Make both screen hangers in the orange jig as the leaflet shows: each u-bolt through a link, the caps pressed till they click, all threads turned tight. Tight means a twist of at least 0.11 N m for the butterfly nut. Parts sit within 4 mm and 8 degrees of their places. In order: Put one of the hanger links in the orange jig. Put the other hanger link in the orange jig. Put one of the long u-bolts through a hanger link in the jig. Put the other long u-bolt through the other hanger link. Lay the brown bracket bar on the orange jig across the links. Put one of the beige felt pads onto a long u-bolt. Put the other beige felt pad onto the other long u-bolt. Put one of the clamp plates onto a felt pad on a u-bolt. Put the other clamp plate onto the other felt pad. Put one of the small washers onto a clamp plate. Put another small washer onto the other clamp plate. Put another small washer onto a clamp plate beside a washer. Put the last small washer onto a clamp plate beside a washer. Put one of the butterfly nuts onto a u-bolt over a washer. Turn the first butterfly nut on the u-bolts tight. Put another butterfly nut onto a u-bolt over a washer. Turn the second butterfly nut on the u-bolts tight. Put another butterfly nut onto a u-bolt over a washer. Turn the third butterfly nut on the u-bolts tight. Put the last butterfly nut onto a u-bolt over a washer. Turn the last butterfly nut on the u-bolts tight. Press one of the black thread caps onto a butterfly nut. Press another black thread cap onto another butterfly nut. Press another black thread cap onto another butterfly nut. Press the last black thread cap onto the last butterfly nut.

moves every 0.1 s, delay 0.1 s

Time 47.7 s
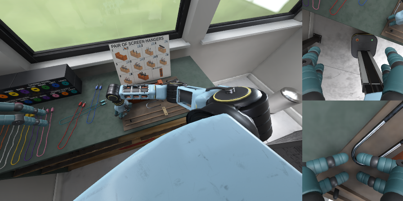C559 R458657323505600498548500588011t519486609i519514609m481514609r481486609e531596321 L415563266500600500580500560112t519566631i519434631m481434631r481566631e389522196 E464558

Rt500505500i500495500m500495500
Rt500505500i500495500m500495500r500505500
Rt500505500i500495500m500495500r500505500
Ri500495500r500505500
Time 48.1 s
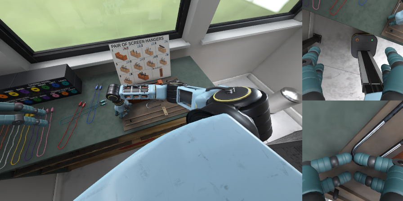C559 R458657323505600498548500587000t519493609i519508609m481508609r481491609e531596321 L415563266500600500580500560112t519566631i519434631m481434631r481566631e389522196 E464558

Rt500502498i500496498m500497498r500503498
Ri500496496m500497497
Rr500502497
Rt500502498
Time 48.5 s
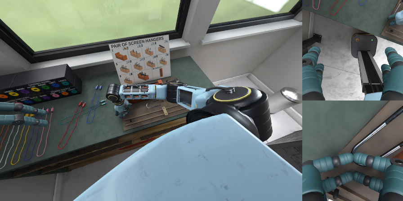C559 R458657323505600498548500588000t519494609i519507609m481506609r481493609e531596321 L415563266500600500580500560112t519566631i519434631m481434631r481566631e389522196 E464558

Rt500503498i500495497m500496497r500504497
hold
Rt500504498i500494496m500495497r500505497
hold
R501500500t500505497i500493495m500494496r500506496
R501501500
Ri500492494m500493495r500507495
R501502499t500506496i500491493m500493494r500508494
hold
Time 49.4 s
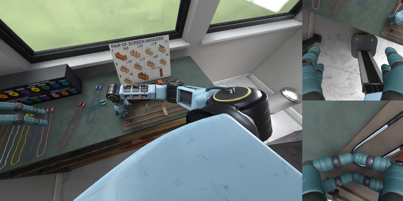C559 R457657324504600498548500587000t519494608i519507609m481505608r481494608e531596321 L415563266500600500580500560112t519566631i519434631m481434631r481566631e389522196 E464558

R501502499i500490492m500492494r500508494
Rt500506495i500489491m500491493r500509493
hold
Rt500507495i500488490m500490492r500510492
hold
Rt500508494i500487489m500489491r500511491
R501501499
R501497499i500486488m500488490r500512490
R501491499
R501479500t500509493i500485486m500487489r500513489
R501466500
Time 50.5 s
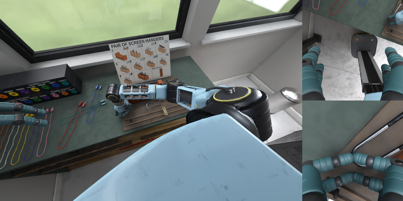C559 R458655323505600498548500587000t519494608i519507609m481504608r481494608e532596321 L415563266500600500580500559112t519566631i519434631m481434631r481566631e389522196 E464558

R502451501500498500500t500510493i500484485m500487488r500513488e501486513
R504442504500493500500e501481516
R509447513500477501500t500510492i500483484m500486487r500514487e506477520
R514460523499459501500t500511491i500483482m500485486r500515486
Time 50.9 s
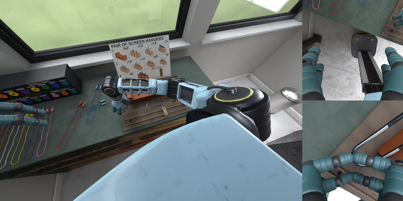C559 R458640325504600498542500591000t519495609i519507609m481504608r481495607e532591326 L415563266500600500580500560112t519566631i519434631m481434631r481566631e389522196 E464558

R518476532499445502500
R520488537499438502500i500482481m500485485r500515485
R521495539499435502500
R522498539499434502500t500512490i500481480m500484484r500516484
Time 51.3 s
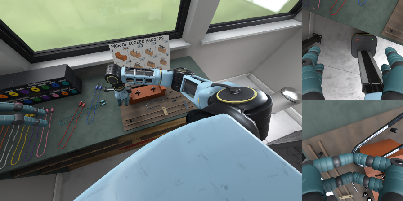C559 R463634335503600499482501598000t519495609i519507609m481504607r481495607e538585331 L415563266500600500580500560112t519566631i519434631m481434631r481566631e389522196 E464558

R522499539500433502500
R521499539500433502500t500512489i500480478m500483483r500517483
R522499539501433502500
R522499539501433501500t500513489i500480477m500483482r500518482e517482508
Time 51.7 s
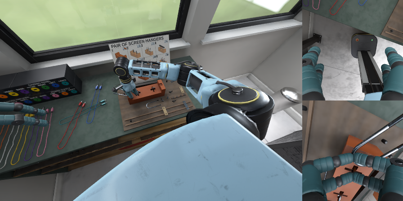C559 R470634347501600500422501563000t519495608i519507609m481504607r481495607e545580334 L415563266500600500580500560112t519566631i519434631m481434631r481566631e389522196 E464558

R521499539502433501500e516483507
R521499539502433501500e514484506
R521500538502433501500e513486505
R522500538502433501500
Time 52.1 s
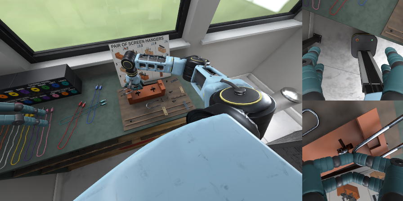C559 R475634358499600501400499505000t519495608i519507609m481504607r481495607e549576336 L415563266500600500580500560112t519566631i519434631m481434631r481566631e389522196 E464558

R521502539503433501500
R520505538503434501500
R519509535503440500500
R516511529503448500500
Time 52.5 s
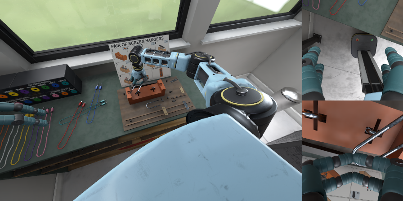C559 R482636372496600502426499433000t519495608i519507609m481504607r481495607e553572337 L415563266500600500580500560112t519566631i519434631m481434631r481566631e389522196 E464558

R512516521503463500500
R508520512502476500500i500479475
R504520505
R502516501
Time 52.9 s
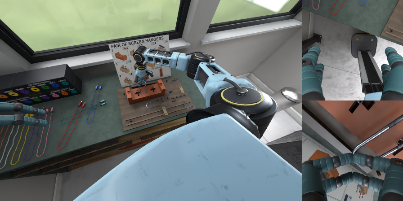C559 R485641377496600502452500412000t519495608i519507609m481504607r481495607e552573337 L415563266500600500580500560112t519566631i519434631m481434631r481566631e389522196 E464558

R501510500
hold
hold
hold
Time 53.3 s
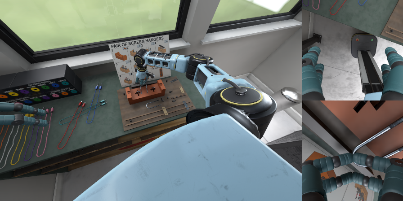C559 R485644377496600503454500411000t519495609i519507609m481504607r481495607e552574336 L415563266500600500580500560112t519566631i519434631m481434631r481566631e389522196 E464558

hold
Rt500510493i500483482m500486487r500514487
Rt500503498i500493495m500495496r500505496
Rt500499500i500501500m500501500r500499500
Rt500497500i500503500m500503500r500497500
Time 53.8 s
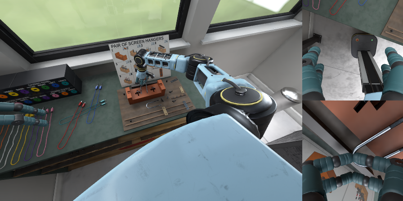C559 R485644377496600503453500411000t519495609i519507609m481504608r481495607e552574336 L415563266500600500580500560112t519566631i519434631m481434631r481566631e389522196 E464558

Rt500494500i500506500m500505500r500495500
Rt500492500i500508500m500507500r500494500
Ri500505500r500495501
Rm500505501r500496501
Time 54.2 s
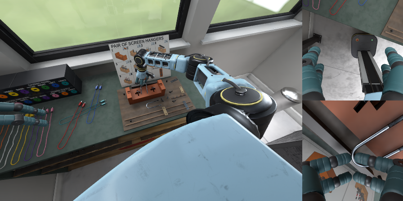C559 R485644377496600503453500411009t519488609i519513609m481510608r481489608e552574336 L415563266500600500580500560112t519566631i519434631m481434631r481566631e389522196 E464558

hold
hold
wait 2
R500492499
R501484497500502500500
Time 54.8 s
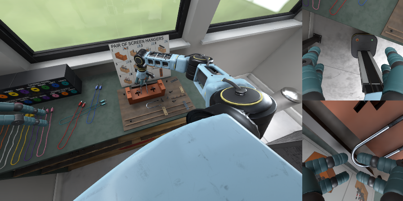C559 R485644377496600503453500411012t519486609i519514609m481514609r481486609e552574336 L415563266500600500580500560112t519566631i519434631m481434631r481566631e389522196 E464558

R504478490499512500500
R509478480498526500500
R513481469497541499500e523495498
R517485462497551499500e526495497
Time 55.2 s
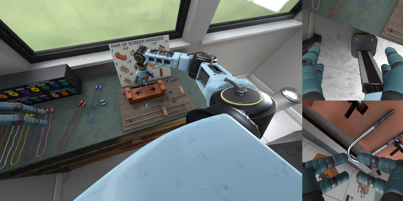C559 R487637373496600502436499423012t519486609i519514609m481514609r481486609e557572336 L415563266500600500580500559112t519566631i519434631m481434631r481566631e389522196 E464558

R518488459497555498500
R517490461497553498500
R514493467497545498500
R511495475498534499500
